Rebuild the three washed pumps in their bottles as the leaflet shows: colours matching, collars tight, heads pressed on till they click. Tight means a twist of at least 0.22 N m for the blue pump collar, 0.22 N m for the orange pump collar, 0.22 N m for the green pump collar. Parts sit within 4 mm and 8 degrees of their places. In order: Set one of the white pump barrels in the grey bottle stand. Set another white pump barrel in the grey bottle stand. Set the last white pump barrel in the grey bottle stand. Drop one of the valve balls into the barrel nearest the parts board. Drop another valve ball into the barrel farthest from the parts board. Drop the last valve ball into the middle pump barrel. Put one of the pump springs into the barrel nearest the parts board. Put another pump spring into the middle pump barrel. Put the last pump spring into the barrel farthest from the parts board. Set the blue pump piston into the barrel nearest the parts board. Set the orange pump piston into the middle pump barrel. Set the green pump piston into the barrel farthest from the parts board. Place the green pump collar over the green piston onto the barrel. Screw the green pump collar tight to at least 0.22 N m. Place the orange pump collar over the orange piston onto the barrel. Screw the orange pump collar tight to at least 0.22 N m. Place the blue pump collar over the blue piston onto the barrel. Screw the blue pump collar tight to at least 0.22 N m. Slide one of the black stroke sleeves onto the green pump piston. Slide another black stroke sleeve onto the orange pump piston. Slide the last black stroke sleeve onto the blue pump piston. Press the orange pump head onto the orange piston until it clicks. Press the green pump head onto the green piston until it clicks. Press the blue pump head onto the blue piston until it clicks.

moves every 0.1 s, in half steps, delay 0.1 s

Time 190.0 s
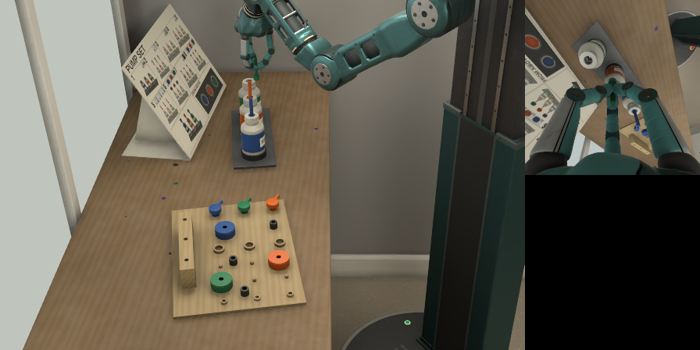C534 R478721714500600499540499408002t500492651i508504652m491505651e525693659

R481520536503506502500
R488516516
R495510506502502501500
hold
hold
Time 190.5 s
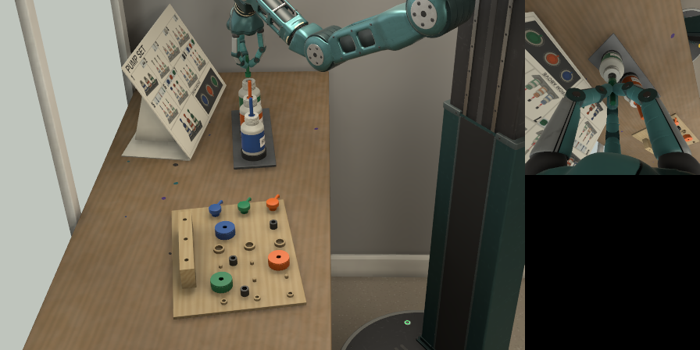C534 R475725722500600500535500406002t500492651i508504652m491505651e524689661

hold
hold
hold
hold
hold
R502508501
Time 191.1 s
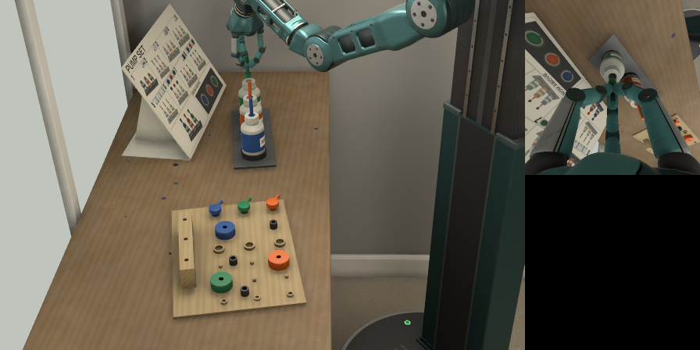C534 R475725722500600500535500406002t500492651i508504652m491505651e524689661

R503516502
R503520502
R502520501
R500514500
hold
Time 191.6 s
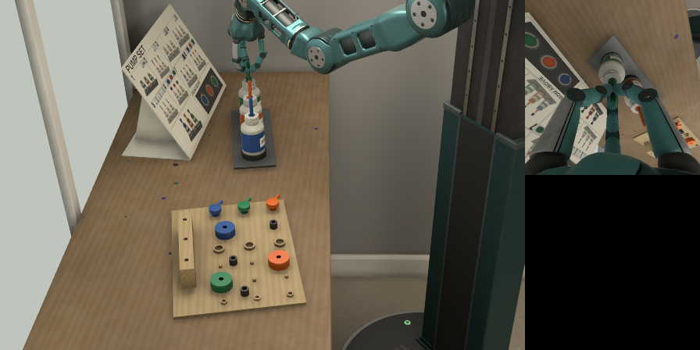C534 R475729722500600500535500406002t500492651i508504652m491505651e525691660

hold
R501510498
R500518497
R500524497
R498524499
R500518500
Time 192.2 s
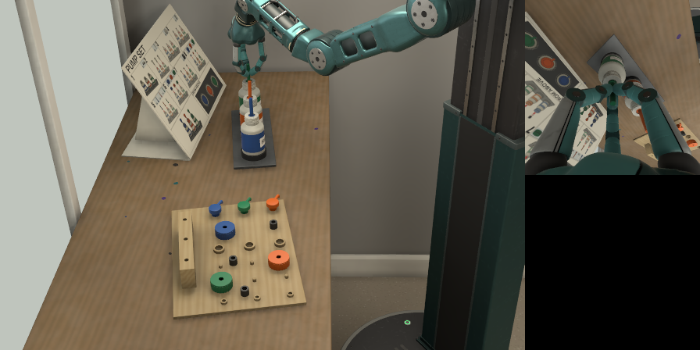C534 R475732722499600500535501406002t500492651i508504651m491505651e526691660

Rt500523485i471484476
hold
hold
R501508498
R501502498t500518489i477487483m523487483
R501500498t500506497i491495495m509495495
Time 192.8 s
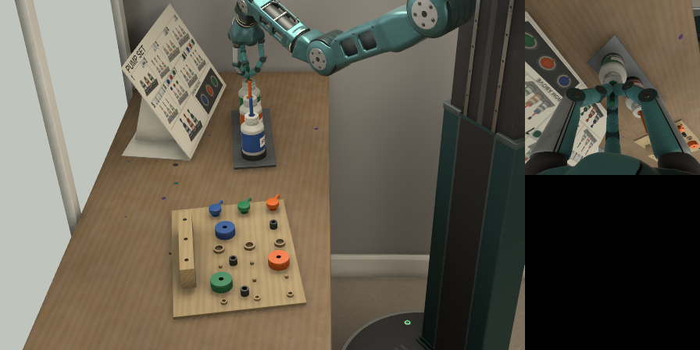C534 R475732722499600500535501406002t500491651i508504651m491505651e526691660

Rt500499500i501500500m499500500
Rt500499500
Rt500499500i501501500m499501500
R500502500t500499499i501501499m499501499
Rt500495500i505503500m496502500
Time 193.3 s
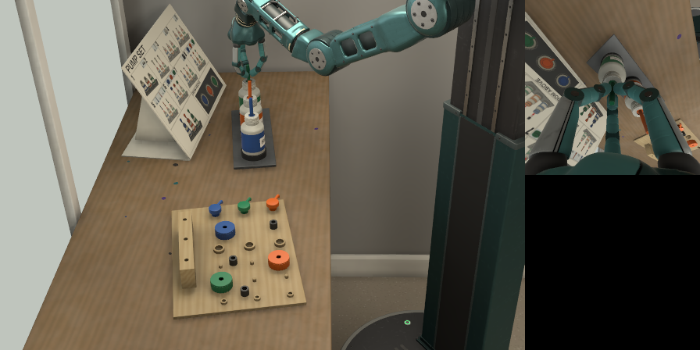C534 R475732722500600500535500406007t500489652i510506652m489506652e526691660

Rt500494500i506503500m495503500
Rm496502501
Ri502501501
Rm500500501
hold
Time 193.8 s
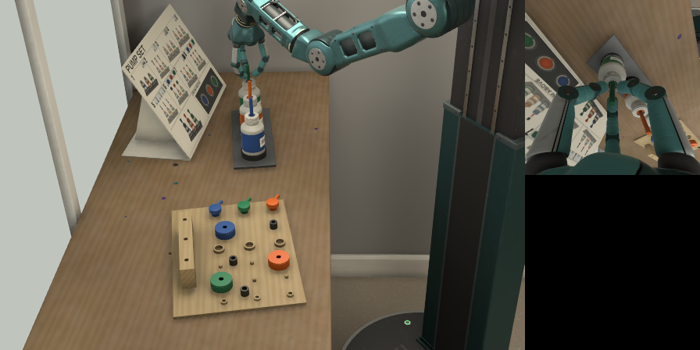C534 R475732722500600500535500406019t500482652i515509652m485509653e526691660

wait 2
R500474500
R499448494t500497500i503502500m497501500
R495438469500498500500t500491500i508504500m493504500
R492444440500496500500t500486500i512507500m488507500
R490462416501496498500t500485500i514508500m486508500
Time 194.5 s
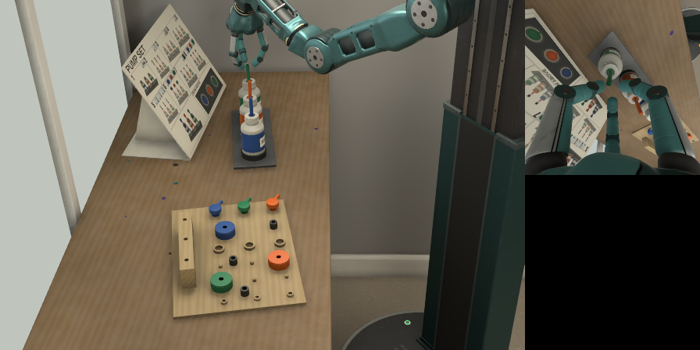C534 R474720716499600500537501407033t500474652i521512652m479512653e524691658

R488480399500496497500m490506500
R488492392498494499500
R488496392498494499500i502501500
R488502392498496499500
R489506390498496499500
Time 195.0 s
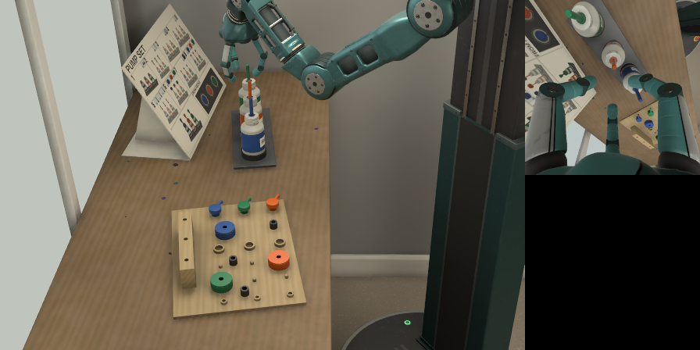C534 R471717690500600501541501409055t500464652i531518652m469518653e522699646

R491510391498494499500
R491514391498494499500
R491518394498494499500
R491518394
R491520394500496500500
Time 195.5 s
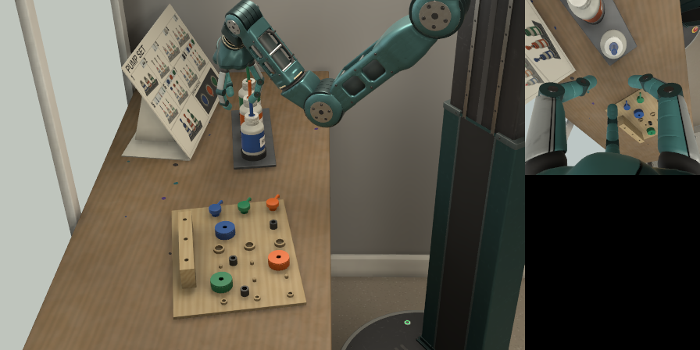C534 R469720661500600501545501411055t500464652i531518652m469518653e521708629

R493522395500494500500
R493524395498494499500
R492524397498496499500
R490526396498496499500
R490524396498496499500
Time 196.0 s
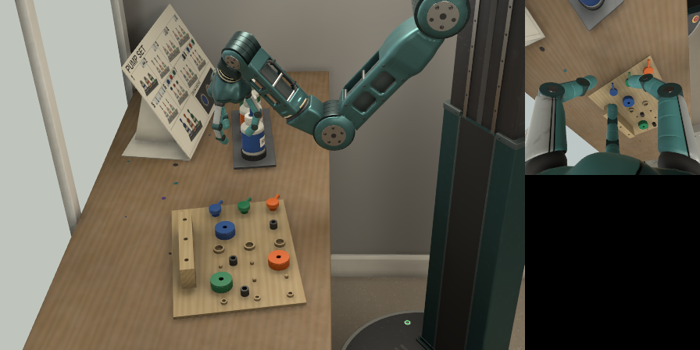C534 R466727629500600501549501413055t500464652i531518652m469518653e524713610

R493526395500494500500
R493526395
R492526397497496500500
R491526398497494500500
R492528397
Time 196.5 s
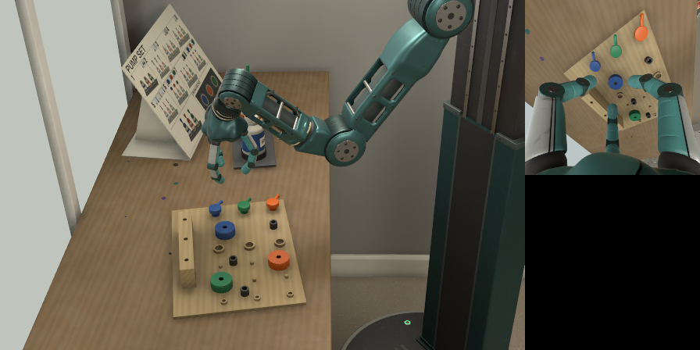C534 R464734603500600500553500415055t500464652i531518652m469518653e526714599

R492528397500496500500
R490528396500494500500
R490528396499494502500
R492526397497496500500
R493528398497496500500
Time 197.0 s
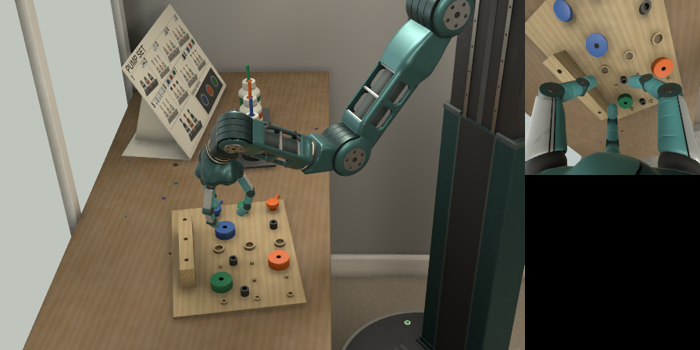C534 R462742574500600501557501418055t500464652i531518652m469518653e526711586

R492534400499494502500
R492538407
R494536434498498499500
R497530463
R499520484499498502500
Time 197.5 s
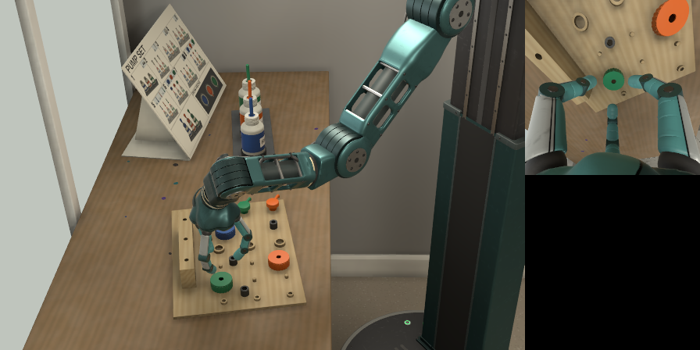C534 R460752550501600501560500420055t500464652i531518652m469518653e524704573

R498510493
hold
hold
R500500500
hold
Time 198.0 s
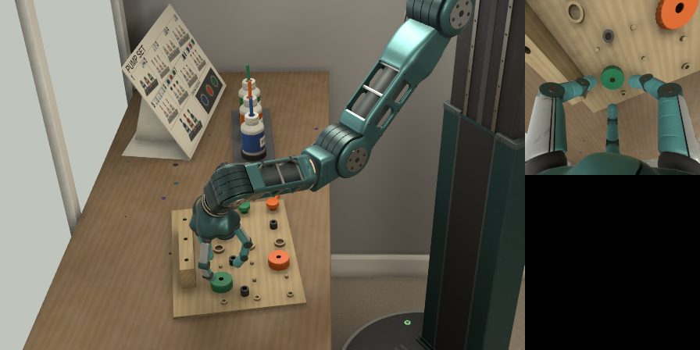C534 R460753549500600500560500420055t500464652i531518652m469518653e524704572

hold
R502516501
R502532501
R502538501
R502536501
R502528501
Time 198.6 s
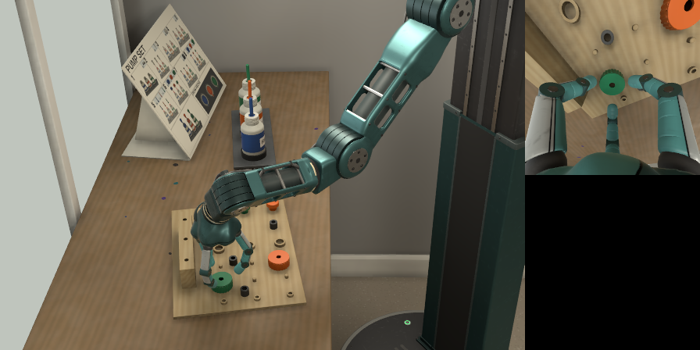C534 R460759549500600500560500420055t500464652i531518652m469518653e525704573

R500520500
R500514500
R500510500
R500506500
hold
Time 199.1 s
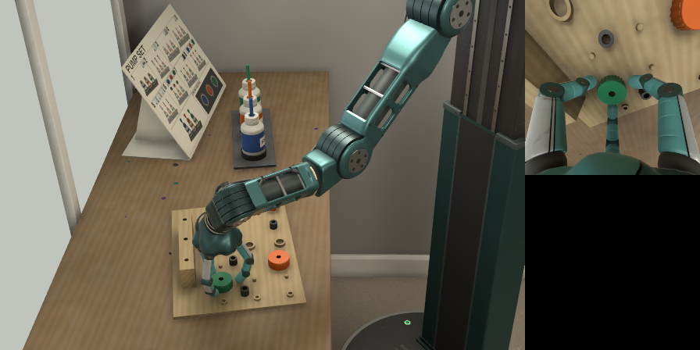C534 R460765549500600500560500420055t500464652i531518652m469518653e525704573

hold
Rt500502500i498499500m503498500
Rt500508500i493496500m508496500
Rt500511500i490494500m510494500
Rt500503500i498499499m502499499
Rt500503499i494497498m506496498
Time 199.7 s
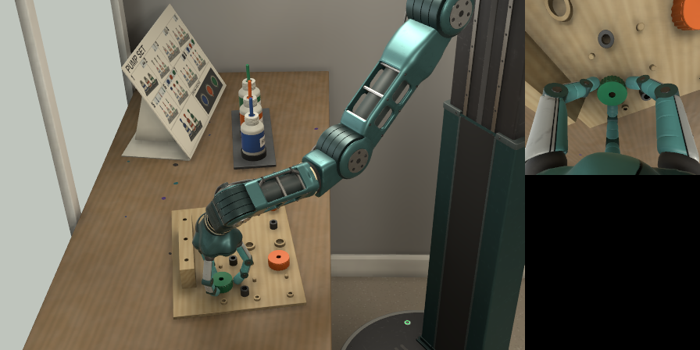C534 R460765549500600500560500420043t500471652i526515653m474515653e525704573

Rt500508496i488493494m513493494
Rt500512495i483490493m517490492
Rm516491493
Ri485491494
hold
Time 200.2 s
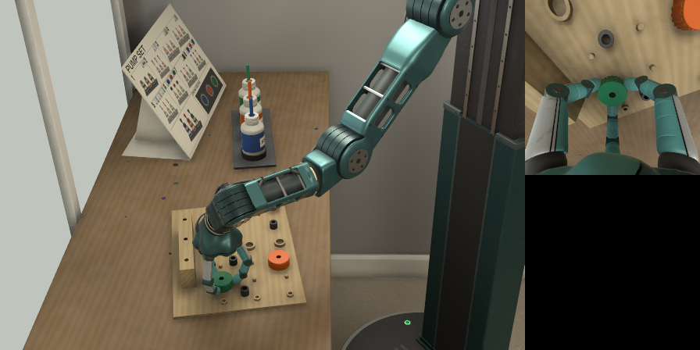C534 R460765549500600500560500420040t500472651i525514652m476514652e525704573

hold
R500478513
R502458531
R503450560500502500500
R506452586
R505456601500502500500
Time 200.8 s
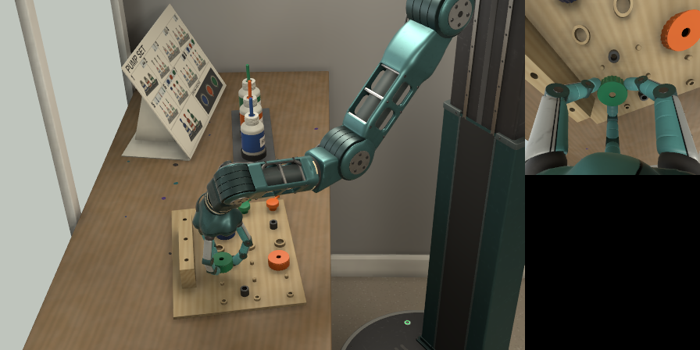C534 R461755562499600500559500420040t500472651i525514652m476514652e528710580

R505462604501504498500
R505464601
R505466601500502500500
R505466604500502500500
R505464604501502498500
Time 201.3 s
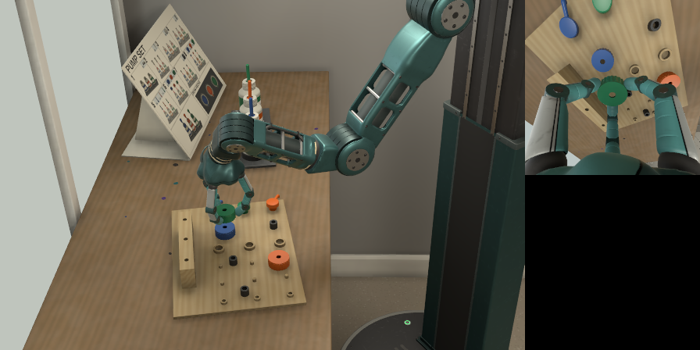C534 R462745590500600500557500418040t500472651i525514652m476514652e529716594

R504464602501502498500
R504466602500504500500
R505466604
R507466602
R507466602503502500500
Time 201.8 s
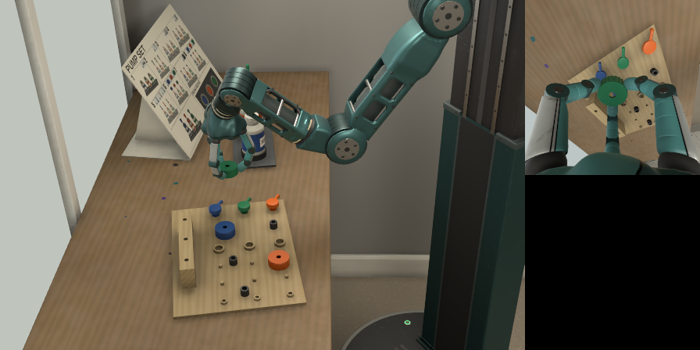C534 R464735619500600499556499417040t500472651i525514652m476514652e527716606

R505466601503504500500
R505468604
R505468604500502500500
R505468604
R508468603500504500500
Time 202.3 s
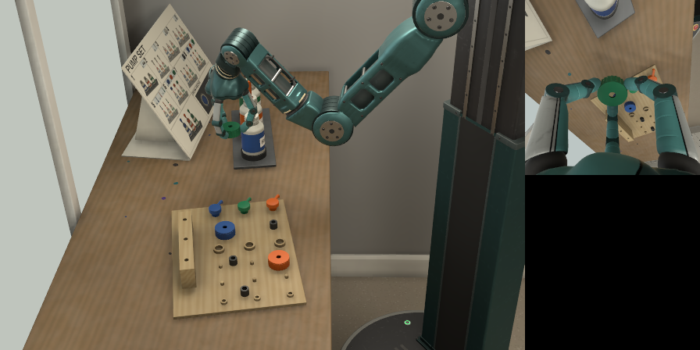C534 R465727644500600500554500416040t500472651i525514652m476514652e524713618

R508468603
R508468603502502501500
R508470603502502501500
R508472603
R510474604500502500500
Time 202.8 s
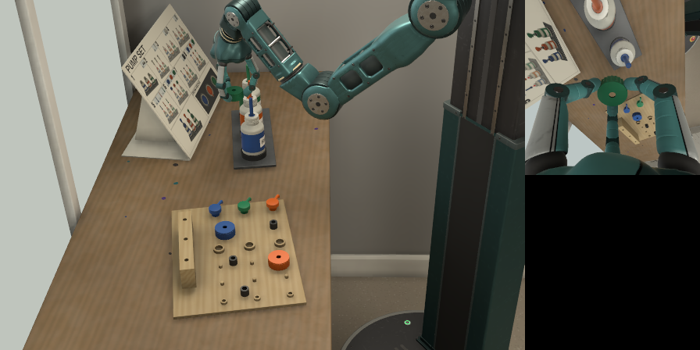C534 R467718673500600500552499414040t500472651i525514652m476514652e521705634

R510474604502504501500
R511474606502504501500
R513478604
R513482604502502501500
R512488601
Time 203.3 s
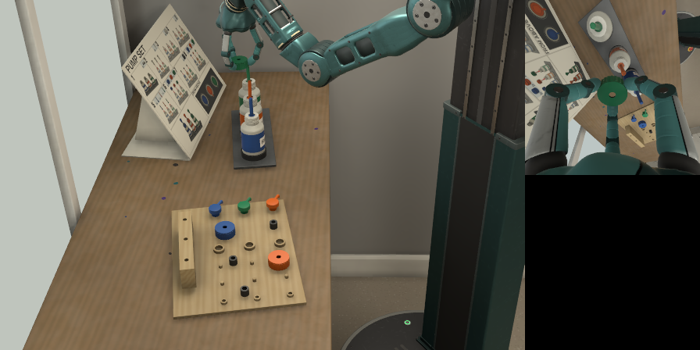C534 R471712705500600500549500413040t500472651i525514652m476514652e521691655

R510502574502502501500
R507512545
R502512521
R498506509
hold
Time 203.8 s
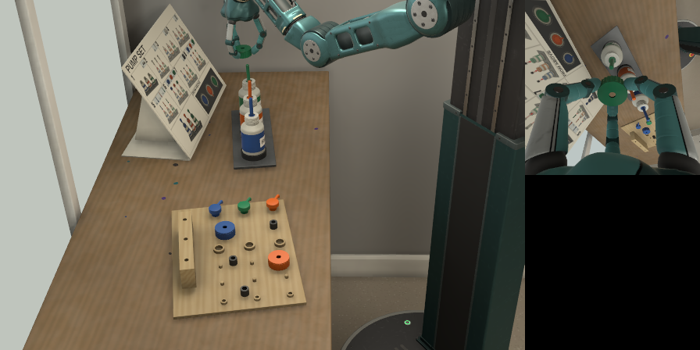C534 R472713718500600500549500413040t500472651i525514652m476514652e522686661

R502500501
hold
Rt500511496i485490494m514490494
Ri485490494m514490494
Ri485490494m514490494
Ri486490494m514490494
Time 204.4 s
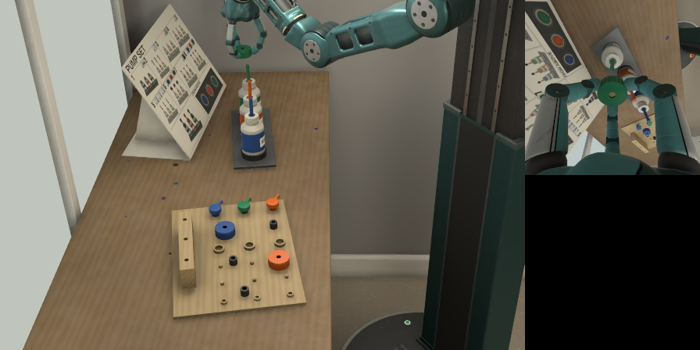C534 R472713718500600500549500413040t500472651i525514652m476514652e522687661

Ri486490494m514490494
Ri486490494m514490494
Ri485490493m514490494
R500502500i485490493m514490494
R502512507i486490494m514490494
R509526514i486490494m514490494
R513538520i486490494m514490494
R510546520i486490494m514490494
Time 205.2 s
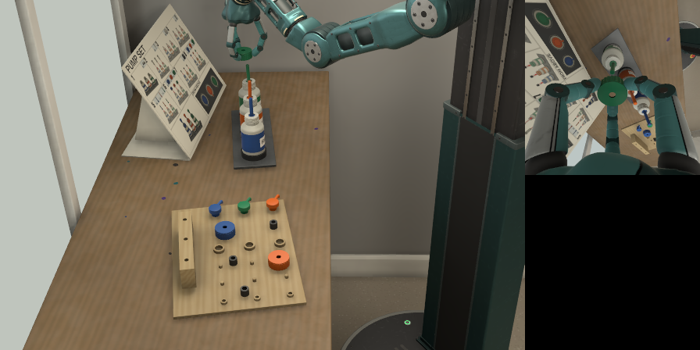C534 R474717720500600500549500413040t500472651i525514652m476514652e524688661

R506542512i486490494m514490494
R502532504i486490493m514490494
R500530500i486490493m514490494
R500528497i486490494m514490494
R500516500i486490494m514490494
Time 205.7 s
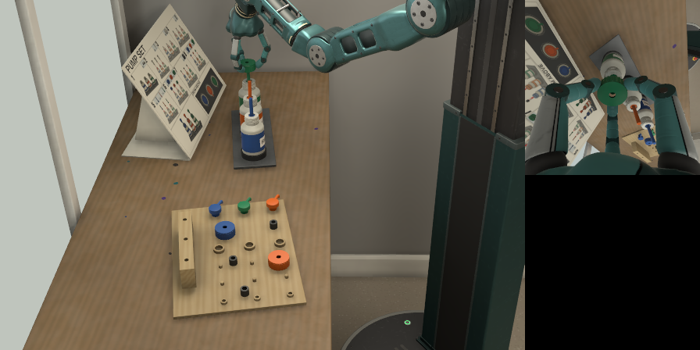C534 R475728722500600500549500413040t500472651i524514652m476514652e526691661

R500504500i486490494m514490494
Ri486490494m514490494
Ri486490494m514490494
R500502500i486490494m514490494
R501516498i486490494m514490494
R503532500i486490494m514490494
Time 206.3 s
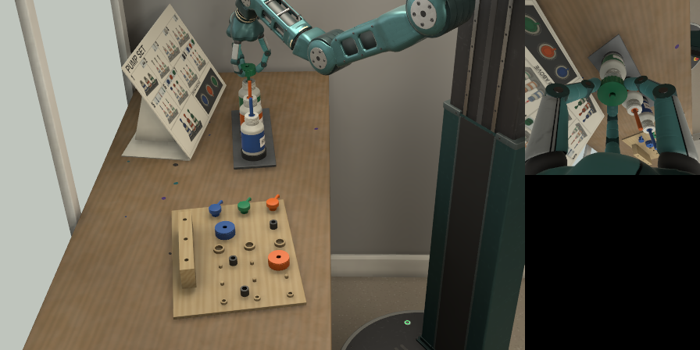C534 R475729722500600500549500413040t500472651i525514652m476514652e527692660

R503534500i486490494m514490494
R503528500i486490494m514490494
R500520500i486490494m514490494
R500512500i486490494m514490494
R501506498i486490494m514490494
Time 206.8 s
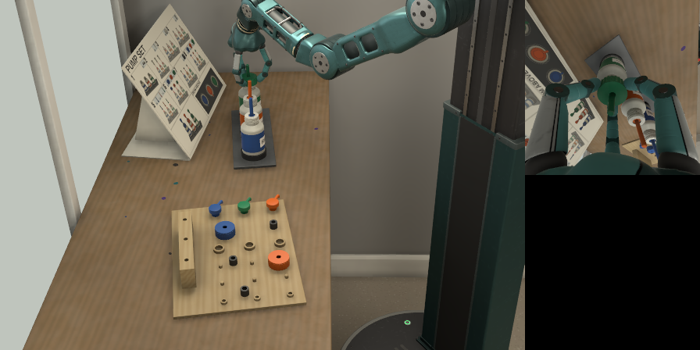C534 R475737722500600500549500413040t500472652i524514652m476514652e528694659

Ri486490494m514490494
Ri486490494m514490494
Ri486490494m514490494
R501504498498502499500t500509497i489492496m511492496
Rt500503499i496497499m504497499
R501504498498510499500t500501500i499500500m501500500
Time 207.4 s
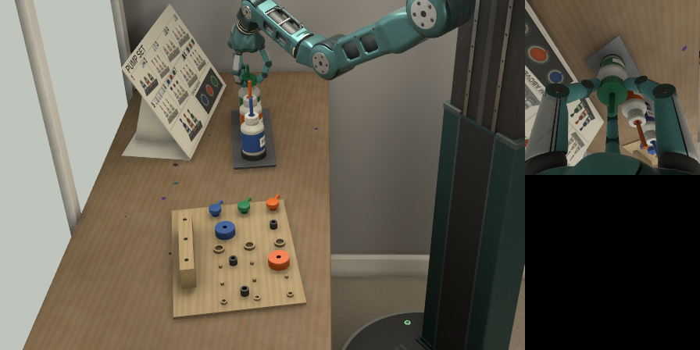C534 R475737722500600500548500412040t500471652i525514652m476514652e527694659

R501506498500540500500t500501500
R501506498500568500500t500501500
R501504498498582499500
R500502500498584499500t500499500i502501500m499501500
R500502500501576498500t500498499m498501499
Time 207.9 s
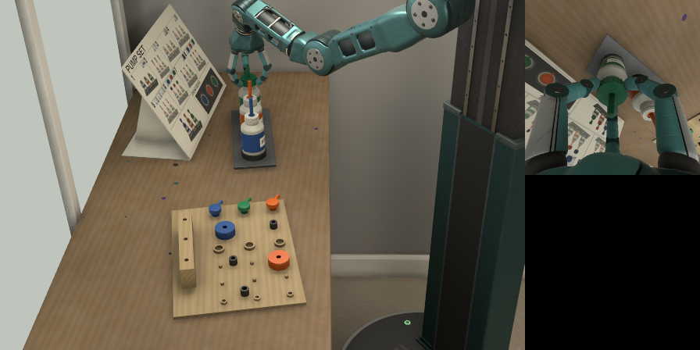C534 R475737722499600499499499400042t500470652i525515652m475515652e521687660

R500502500501566498500t500498499i503502499m498501499
R500498500502546501500i501501499m498501499
R500498500504506505500t500501500i501500500
R501500498504472505500t500500501i501500501m499501501
R504500498505458506500t500499501
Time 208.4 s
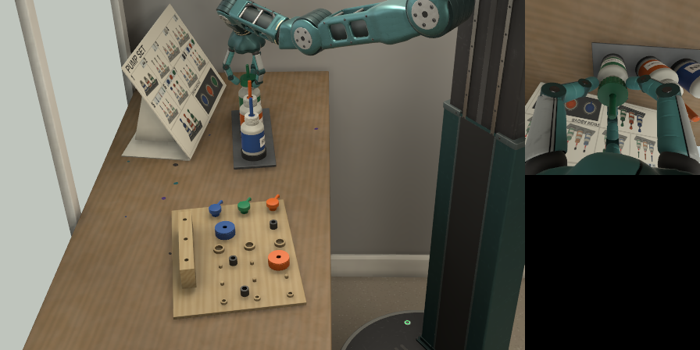C534 R475738722498600501465500406047t500468651i528516652m472516651e519684660

R504500498506450509500
R503502500506434512500i501500500
R503502502505420516500
R504502501503414520500t500499500
R504500501500424517500t500503500i497498500m503498500
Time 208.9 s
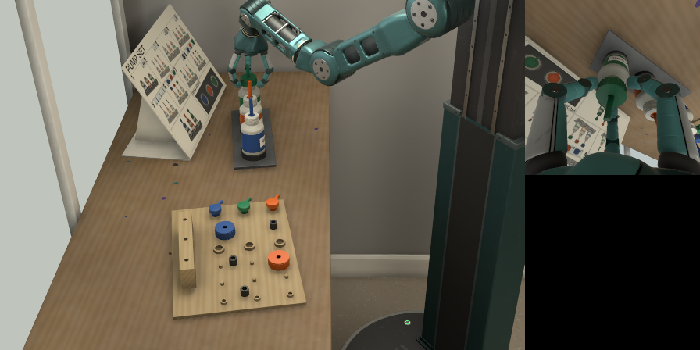C534 R475738722487599502516504401049t500467652i529517652m471517652e529698657

R503500502500454510500t500506499i493496498m508496498
R500502500500496503500t500500501i500500501m501500500
R498502496500554500500t500503499i496497499m505497498
R499502494498598499500t500509497i490494496m512493495
R499500494500616500500t500514495i484491493m517490493
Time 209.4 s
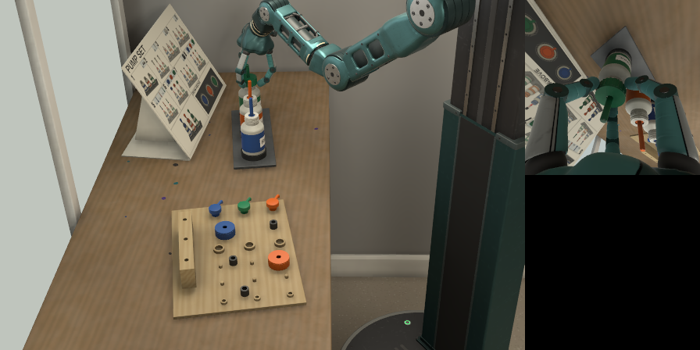C534 R475738722479598502524507403043t500469652i525515652m475515652e532701655

R500498497500616500500t500509497i491495496m510494496
R498498499501610498500t500502500i499500500m501499500
R498498499501594498500t500498501i502501501m498501501
R502498501501524498500t500497500i503502501m498501500
R503498502500448500500m498501500
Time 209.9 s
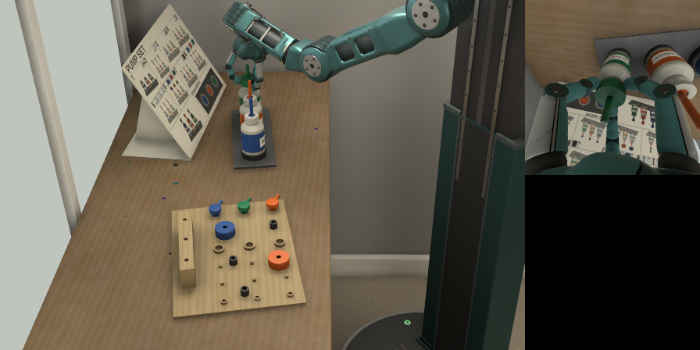C534 R475738722489598517438507422043t500469653i525514652m474515652e520691655

R504500501499404502500
R506500502500390500500
R502500504502386501500i502501500m499501500
R499500504500386503500i499500500
R499498504500414503500m500500501
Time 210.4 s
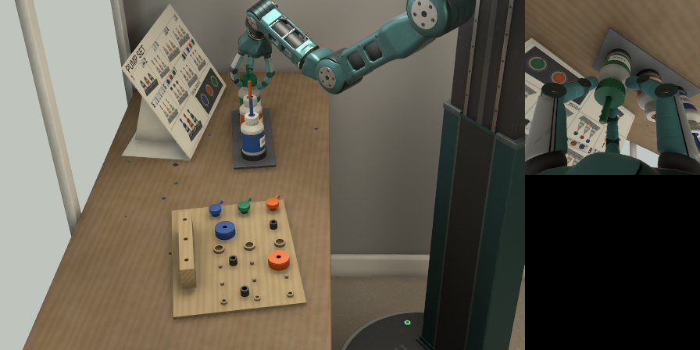C534 R476738722480598502524507403048t500467652i528516652m472516652e534701657

R499498504502458501500t500509497i488493495m512493496
R500500500500518500500t500502500i499499500m502499500
R500500493499576502500t500506499i492495498m508495497
R499500494500608500500t500513495i482490492m519489491
R498500496500616500500t500520492i475486487m525485487
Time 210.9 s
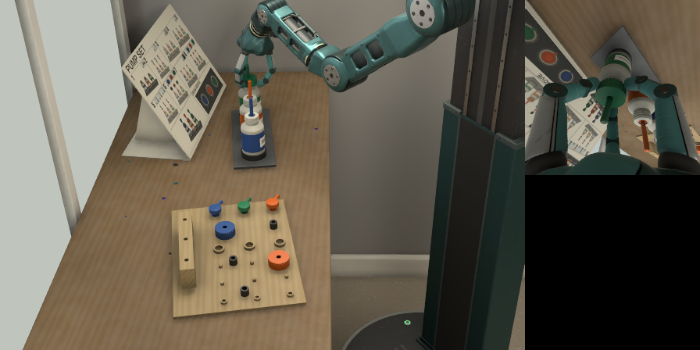C534 R475738722479598503516507401042t500469652i524514652m475514652e531701655

R497498498501612498500t500509497i489494495m512493495
R497498498501608498500t500499501i502501501m499501501
R500498500501572498500t500498501i503502501m498501501
R502498501500492500500t500498500m498501500
R503500502499426502500i502501500
